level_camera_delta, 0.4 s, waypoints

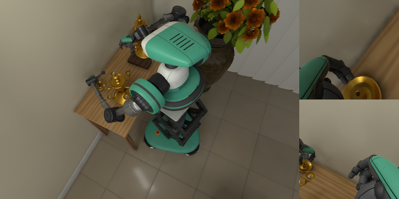R -235 916 823, -19 98 -4, -85 -15 51, 40, tips 15 9 125, 15 84 126, 6 43 74, -10 40 66, -21 39 59. L -541 1247 791, 8 100 6, 60 0 -80, 43, tips 15 -18 124, 24 -76 125, 6 -76 125, -10 -40 66, -22 -39 60. Base. Camera 2022, -8 89 44, 100 9 0

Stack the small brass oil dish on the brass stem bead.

R500500500500500499501t500500500i500500500m500500500r500500499l500500500 L504526502500499500499t500501500i500501500m500500500r499500500l500500499 B500500500
